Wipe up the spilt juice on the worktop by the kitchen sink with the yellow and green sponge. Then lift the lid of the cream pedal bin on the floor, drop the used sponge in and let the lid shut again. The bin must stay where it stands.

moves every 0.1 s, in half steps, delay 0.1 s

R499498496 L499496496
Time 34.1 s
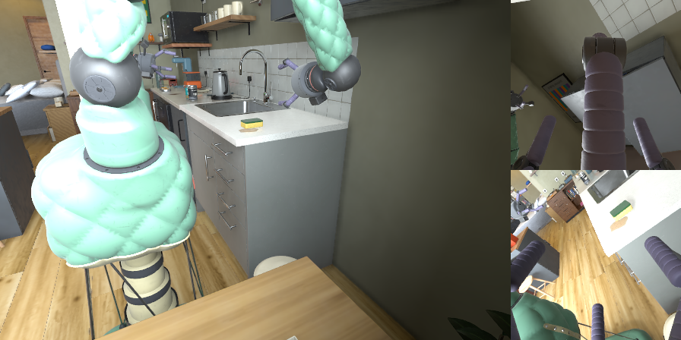C523 R522523457465519592594506534102e493447370 L410512569599515508494487599102e374435515

L506500498496498501500
L515506500492492502500
L530514504484486502500
R499496498 L543522506476478505500
L554530507469474507500
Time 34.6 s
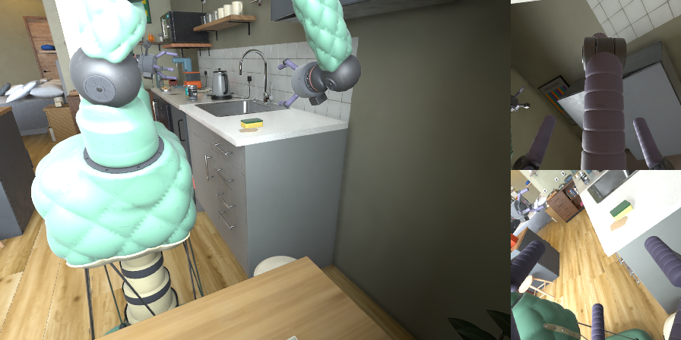C523 R522523457465519592594506534102e493447370 L413514570598517512490492599102e376434514

L559532508467472507500
L559534508465470508500
L559532508465470508500
L559534508465470508500
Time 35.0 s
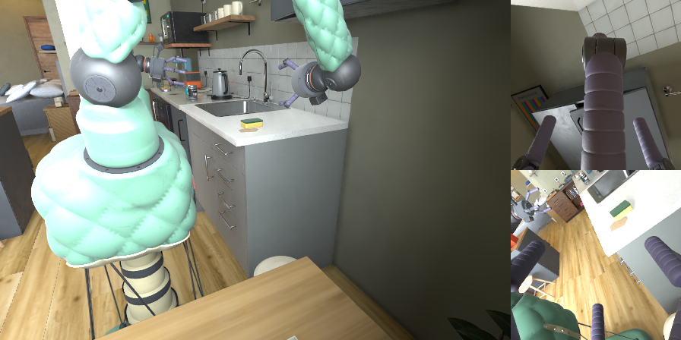C523 R523523457465519592594506534102e493447370 L422519572595523522476508597102e379432512

L559534508465470508500
L559534508465470508500
L559534508467470507500
L559534508467470507500
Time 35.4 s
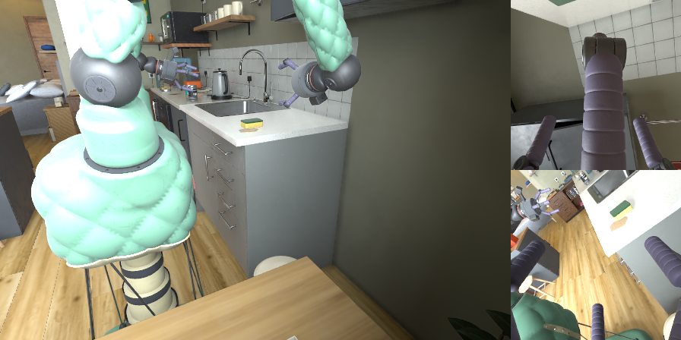C523 R523523457465519592594506534102e493447370 L432525574589533532459527587102e382430509

L559534508465470508500
L559534508465470508500
L559532508465470508500
L558534506467470507500
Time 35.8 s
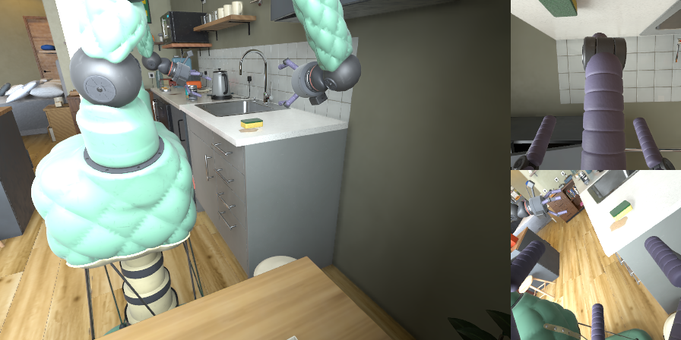C523 R523523457465519592594506534102e493447370 L442532576581544539443541572102e385429508

L558534506467470507500
L558534506465470508500
L560534506465470508500
L560534506465470508500
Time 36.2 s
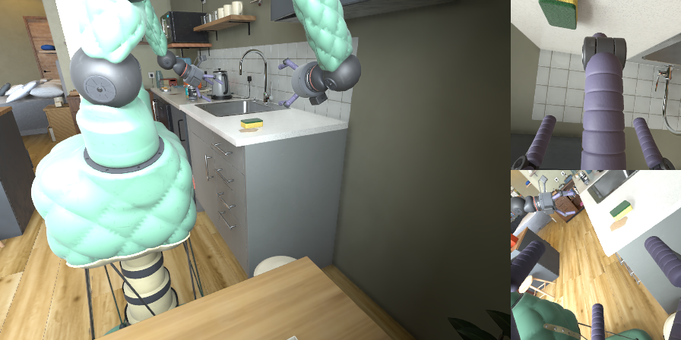C523 R523523457465519592594506534102e493447370 L453538577571556542430550551102e388430510

L558532506467470507500
L558534506467470507500
L558532506467470507500
L560534506465470508500
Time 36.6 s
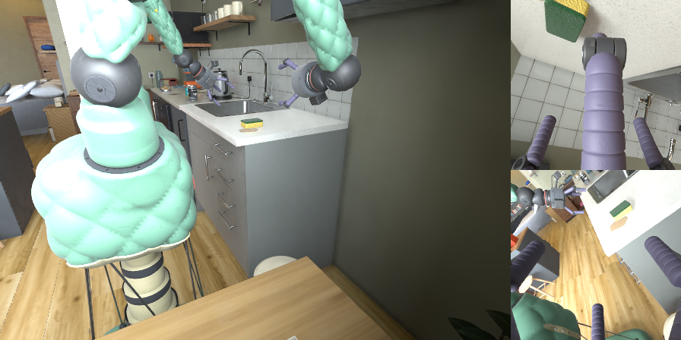C523 R523523457465519592594506534102e493447370 L463545579561568541421555527102e393432514

L560532506464472506500
L554528505468474505500
L542524502476478505500
L533516505483482505500
